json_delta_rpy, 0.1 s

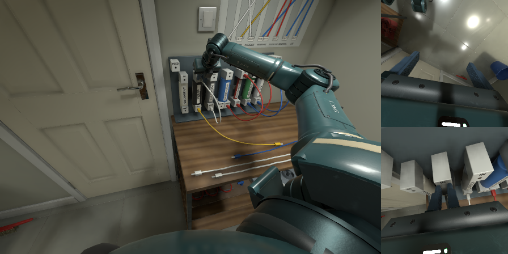R 614 -456 268, 69 -23 -69, -33 -94 -1, 14. L 299 379 210, 1 -1 -100, 1 100 -1, 110. Base. Head -34 38. Camera 98 -47 461, 66 -44 -61, -56 -83 0

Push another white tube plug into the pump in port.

{"right": {"position": {"x": 0.5, "y": -0.4, "z": 0.6}, "rotation": {"roll": 0.2, "pitch": 0.3, "yaw": -0.1}, "grip": 0.00}}
